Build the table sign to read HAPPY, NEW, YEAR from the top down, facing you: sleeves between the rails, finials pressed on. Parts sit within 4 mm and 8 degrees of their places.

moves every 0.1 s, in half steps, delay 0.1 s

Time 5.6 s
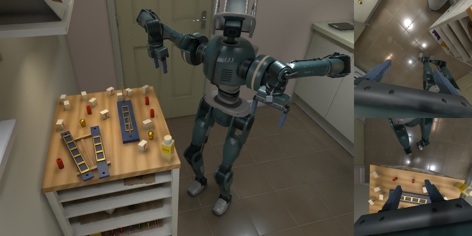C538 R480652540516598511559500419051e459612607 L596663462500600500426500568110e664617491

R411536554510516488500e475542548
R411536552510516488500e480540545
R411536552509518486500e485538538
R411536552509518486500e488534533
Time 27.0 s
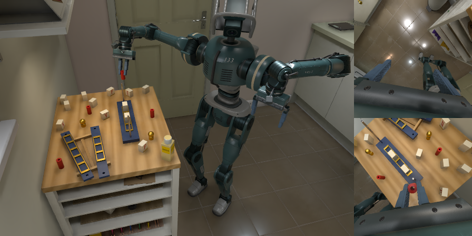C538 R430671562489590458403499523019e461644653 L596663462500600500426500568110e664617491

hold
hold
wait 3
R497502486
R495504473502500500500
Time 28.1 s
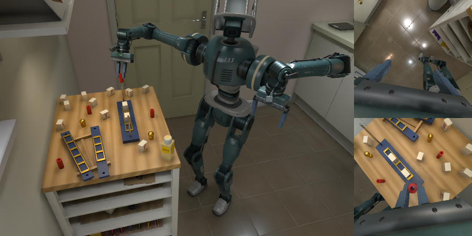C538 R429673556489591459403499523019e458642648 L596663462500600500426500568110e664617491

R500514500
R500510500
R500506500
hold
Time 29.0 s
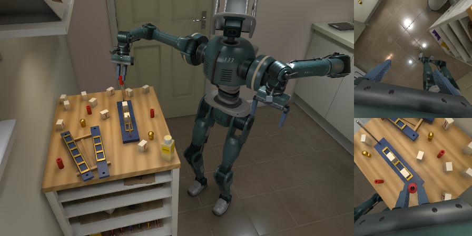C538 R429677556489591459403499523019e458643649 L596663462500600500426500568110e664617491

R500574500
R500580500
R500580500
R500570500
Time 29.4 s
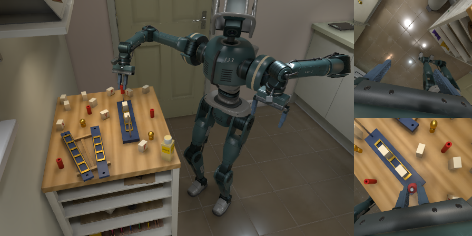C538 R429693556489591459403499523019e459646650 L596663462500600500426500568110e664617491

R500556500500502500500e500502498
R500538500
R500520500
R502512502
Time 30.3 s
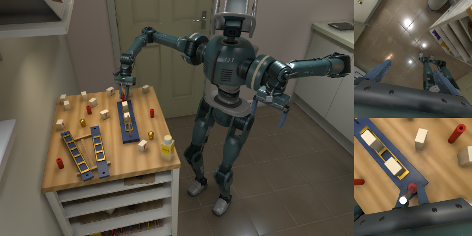C538 R429707556489591459403499524019e458648650 L596663462500600500426500568110e664617491

hold
hold
R500490500500500500507
R500472500
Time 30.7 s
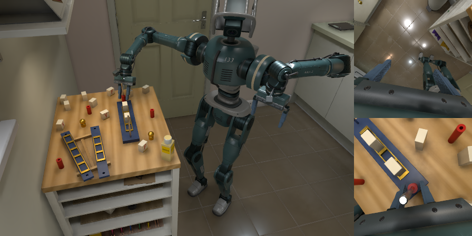C538 R429707556489591459403499524039e459648650 L596663462500600500426500568110e664617491

R500446500
R500422500
R498406498
R495400497
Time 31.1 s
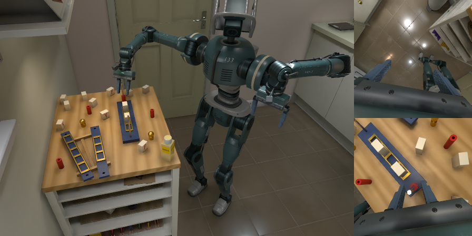C538 R429696556489590459403499524041e459647651 L596663462500600500426500568110e664617491

R485414495500498500500
R467438490498498500500e491474477
R456466486496500501500e491476475
R450488483
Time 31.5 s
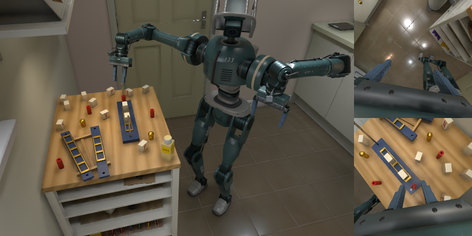C538 R424676554489590458403499523041e457641646 L596663462500600500426500568110e664617491

R438510476496500501500
R426532466494500501500
R418550459493500504500
R418560455493500504500
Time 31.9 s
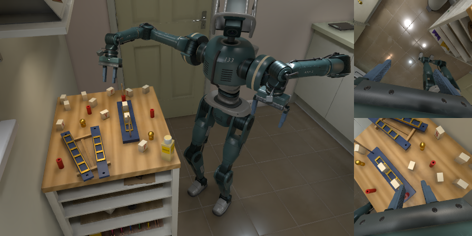C538 R412678550489589455403500523041e454639640 L596663462500600500426500568110e664617491

R420564455492500502500
R420566455492500502500
R429564461495502503500
R443558469496502503500
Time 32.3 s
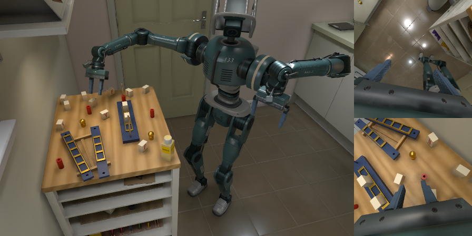C538 R394692540488586451403500523041e450643624 L596663462500600500426500568110e664617491

R461544479
R480532490
R493518497
hold
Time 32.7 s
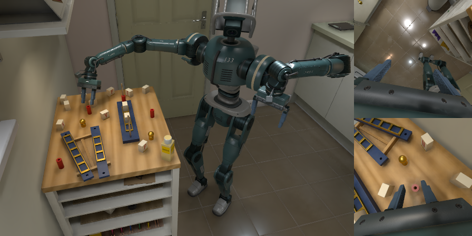C538 R385702535487585449403499524041e448648613 L596663462500600500426500568110e664617491

R500502500
hold
hold
hold
R500514502500498502493
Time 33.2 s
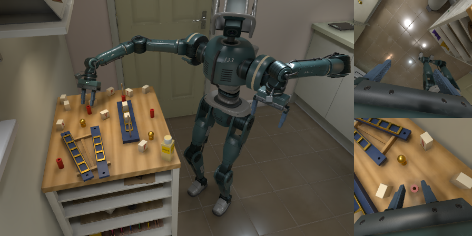C538 R385703535487585449403499524041e448648613 L596663462500600500426500568110e664617491

R500530502
R498536500
R498532500
R500524500
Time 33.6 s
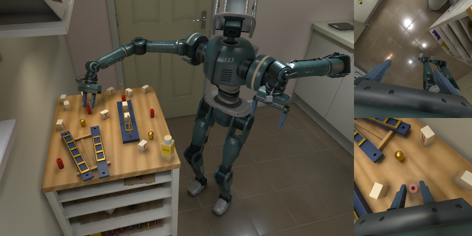C538 R385710535487585449403498523034e448651612 L596663462500600500426500568110e664617491

R500516500
hold
R500502500
R500500500500500500466
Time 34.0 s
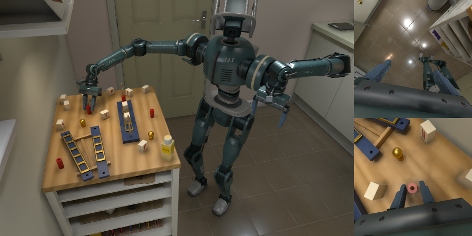C538 R385712535487585449403498523034e448652612 L596663462500600500426500568110e664617491

hold
hold
hold
hold
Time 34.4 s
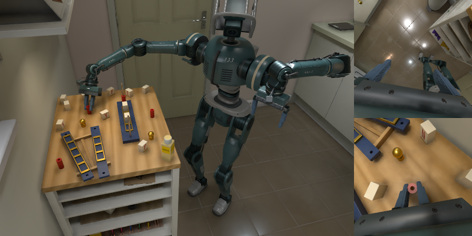C538 R385712535487585449403498523020e448652612 L596663462500600500426500568110e664617491

hold
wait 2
R502482500e500484502 Le500500500
R505464497
R522452486
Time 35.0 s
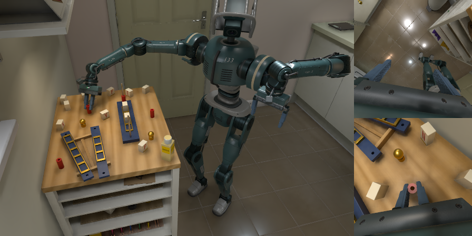C538 R385709535486585449403498523019e448651612 L596663462500600500426500568110e664617491

R543452469500496500500
R566448450500488500500
R584448440500480498500
R593448435500474498500
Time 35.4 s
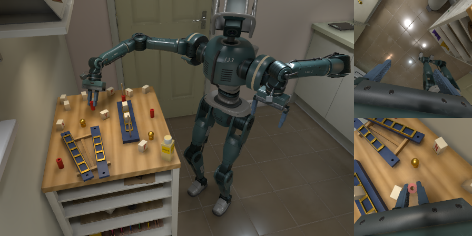C538 R396698527490585449401498517019e448645614 L596663462500600500426500568110e664617491

R593450435500474500500
R593450433500474500500e504470471
R593450433500474500500
R593448433500474498500
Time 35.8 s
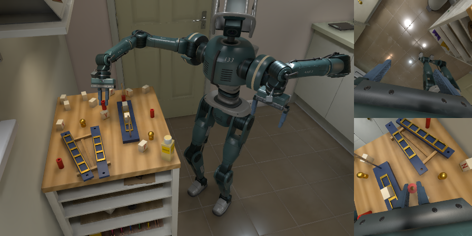C538 R416687512500585448400498497019e449639610 L596663462500600500426500568110e664617491

R593450435500474498500
R591452437500474500500
R589452437500476500500
R577458446500484500500e517474452
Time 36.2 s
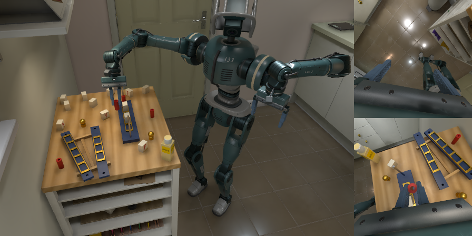C538 R437676498510585449402499478019e451634600 L596663462500600500426500568110e664617491

R559472458500490500500e515478464
R537488472
R520500486
R507504495
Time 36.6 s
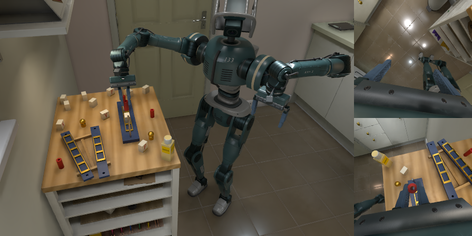C538 R448671489514585450404499472019e454630592 L596663462500600500426500568110e664617491

hold
hold
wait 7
R503502485
R509504472
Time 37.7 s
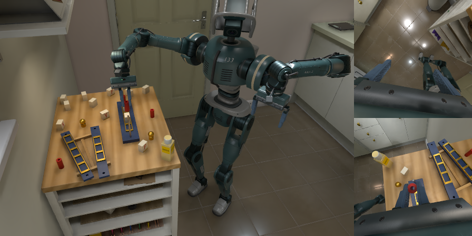C538 R448672489514585450404499472019e454630591 L596663462500600500426500568110e664617491

R510506469
R507506476
R504510487
R501514496
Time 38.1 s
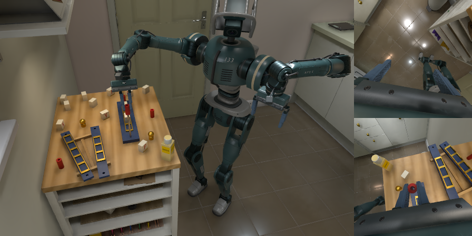C538 R450673483514585450404499472019e456631585 L596664462500600500426500568110e664617491

R500514500
R500512500
R500510500
hold
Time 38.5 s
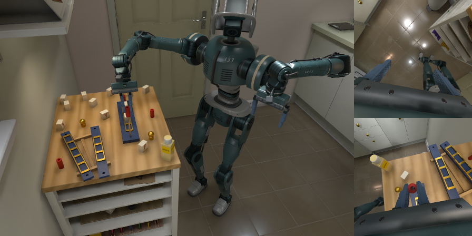C538 R450675483514585449404498472019e455632585 L596663462500600500426500568110e664617491

hold
R500496500
R500486500
R500486500
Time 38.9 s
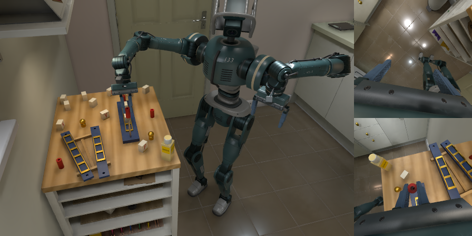C538 R450675483514585450404499472019e455632585 L596663462500600500426500568110e664617491

R500492500
hold
R498498502
R498504502
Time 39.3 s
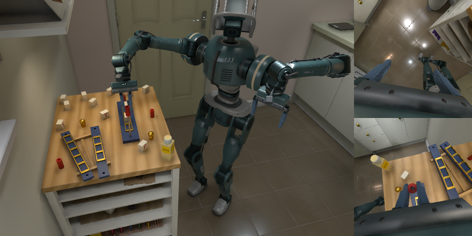C538 R450674483514585450404499472019e456631585 L596663462500600500426500568110e664617491

R500510500
R500512500
R500510500
hold
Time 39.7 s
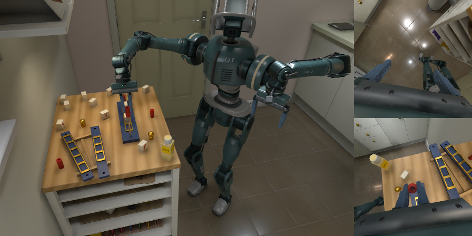C538 R450676483514585450404499472019e455632585 L596663462500600500426500568110e664617491

hold
hold
R500518500
R500540500
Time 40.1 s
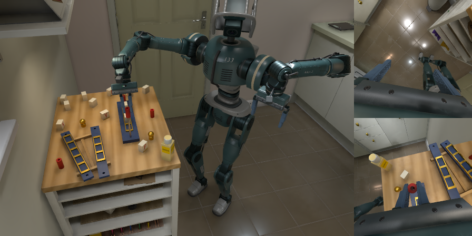C538 R450676483514585450404499472019e455632585 L596663462500600500426500568110e664617491

R500562500
R500574500
R500580500
R500580500e496532499
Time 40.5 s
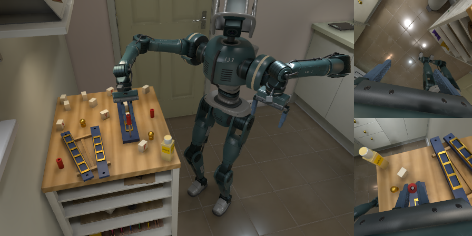C538 R450688483514585450404499472019e454638585 L596663462500600500426500568110e664617491

R500568500e498526498
R500556500e499522496
R500540500
R500522500
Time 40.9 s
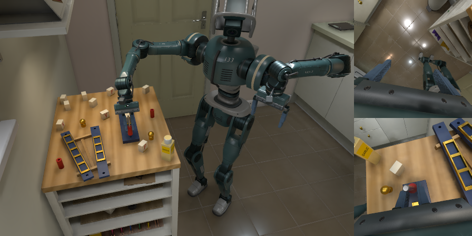C538 R450704483514585450404499472019e453644585 L596664462500600500426500568110e664617491

R500510502
hold
R500500500
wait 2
R500500500500500500515
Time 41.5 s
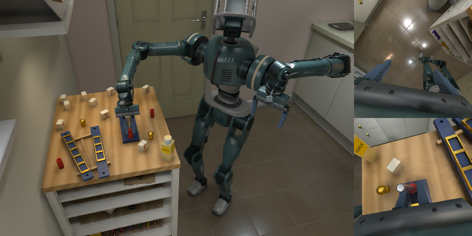C538 R450707483514585450404499472019e453646584 L596663462500600500426500568110e664617491

hold
hold
hold
R500490500500500500512
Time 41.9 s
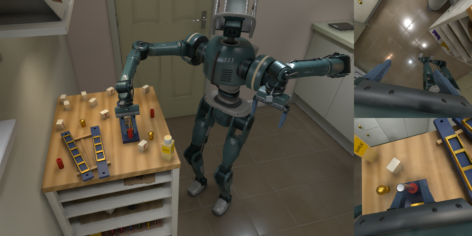C538 R450707483514585450404499472034e453646584 L596663462500600500426500568110e664617491

R500472500
R501462514
R503464536
R505474566504484501500
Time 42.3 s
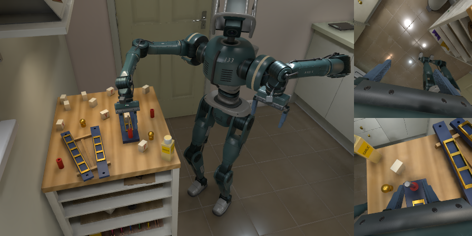C538 R450701485514585450404499472046e453643586 L596664462500600500426500568110e664617491

R510488600511452504500
R511496618514428507500
R513502626515418511500
R511506628515416513500e494494554
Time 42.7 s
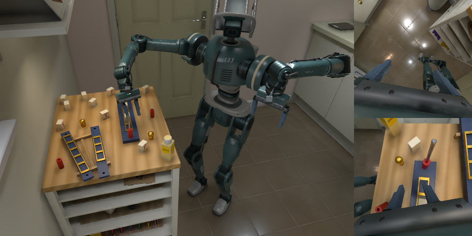C538 R452698507526590464422498438046e450642600 L596663462500600500426500568110e664617491

R509506627513414516500
R507504627512414518500
R505504627508414521500
R503504626504416522500
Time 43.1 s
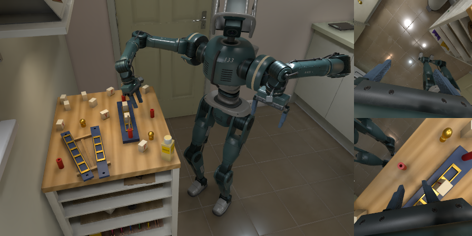C538 R454699535528595491474498403046e449641613 L596663462500600500426500568110e664617491

R501504626502414522500
R500504624498414521500e520508598
R500504622496414519500e529514606
R501504620493414518500
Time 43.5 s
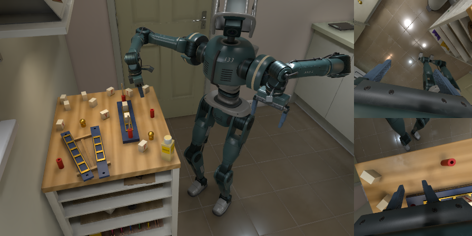C538 R455700562514599504537498407046e452643632 L596663462500600500426500568110e664617491

R501504618489414516500
R503506607491432514500
R504512593495460507500
R503516569498482502500
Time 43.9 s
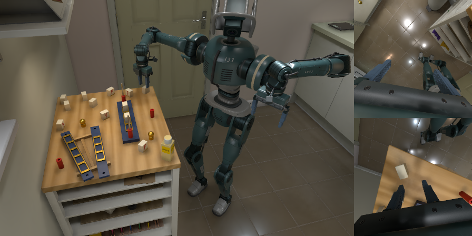C538 R456701586501600500580499440046e464651658 L596663462500600500426500568110e664617491

R502518538
R501514514
R501506504502500500500
hold
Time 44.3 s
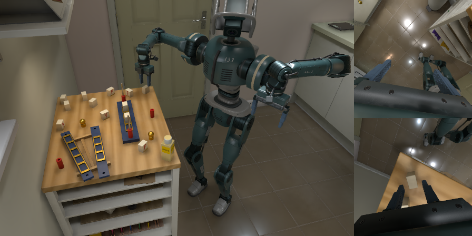C538 R456704594501600500583499444046e472655667 L596663462500600500426500568110e664617491

hold
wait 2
R498516500500500500493
R498532500500498500500
R500538500
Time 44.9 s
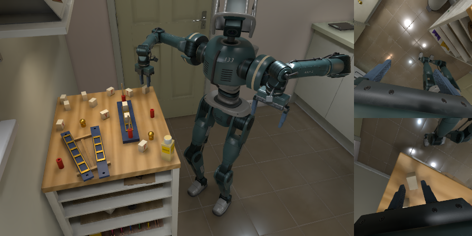C538 R456706594501600500583500444039e472655667 L596663462500600500426500568110e664617491

R500536500
R500528500
R500516500
R500506500
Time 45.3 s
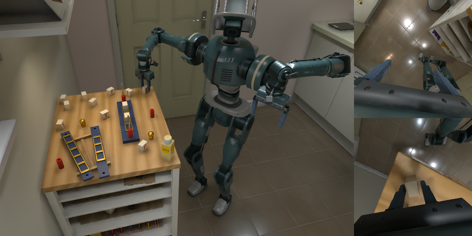C538 R456713594501600500583500445039e472655667 L596663462500600500426500568110e664617491

hold
hold
R500500500500500500461
hold
hold
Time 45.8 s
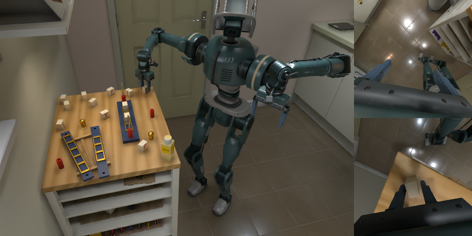C538 R456714594501600500583500445035e472655667 L596663462500600500426500568110e664617491

hold
hold
hold
R500484500
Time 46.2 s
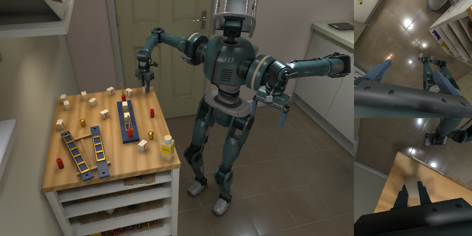C538 R456714594501600500583500445025e472655667 L596663462500600500426500568110e664617491

R501468496
R502464477
R501468455500506500500
R501474424500532500500
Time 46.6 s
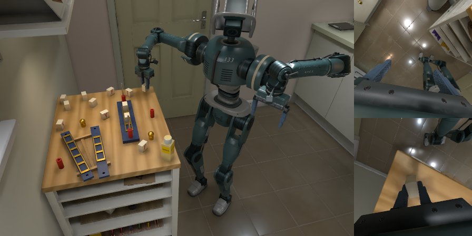C538 R456707590501600500583500444025e470654666 L596663462500600500426500568110e664617491

R501480404500558500500
R503484393500572500500e439460398
R504486389498578498500e448458394
R502486387498580500500e460460390
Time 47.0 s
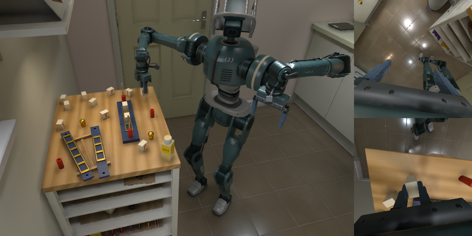C538 R456703569500600501551500414025e457647648 L596663462500600500426500568110e664617491

R502488389498582500500
R502486389498582500500
R502486389498580500500
R502488387498580500500
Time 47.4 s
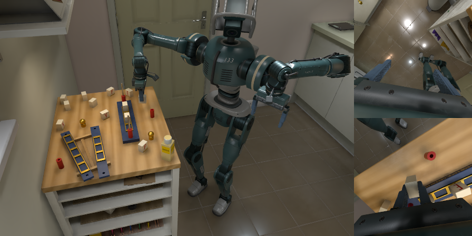C538 R457700545500600500493500400025e450640623 L596663462500600500426500568110e664617491

R502488389500582500500
R502486389500580500500e515480391
R501486392498578500500e522482398
R493488402498574500500e528488403
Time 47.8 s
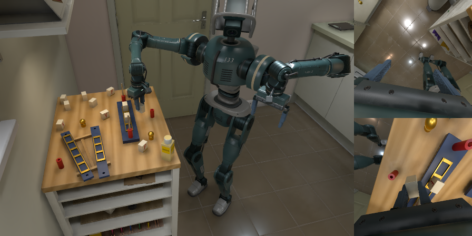C538 R457697520500600500437500422025e451636598 L596663462500600500426500568110e664617491

R481492416500566500500e528500417
R462496440500558500500
R448506465500548502500
R450522483500532502500
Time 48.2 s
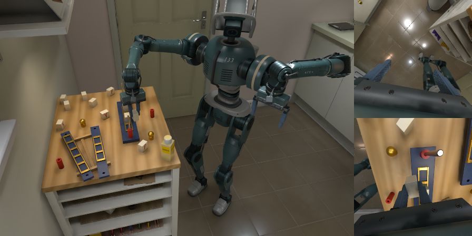C538 R452696504500600501408500460025e457635580 L596664462500600500426500568110e664617491

R460534492500518500500
R477534496498508500500
R491526498
R498512500
